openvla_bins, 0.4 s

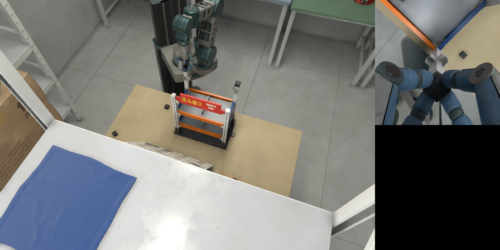R -11 -302 1478, 4 53 85, -93 -30 23, 19, tips 0 -21 156, 20 0 157, 0 18 157, -19 0 157. Base. Camera 1481, -4 -53 -85

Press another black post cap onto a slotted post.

129 131 133 129 126 127 8 128 128 128 128 128 128 128 128 128 128 128 128 128 128 128
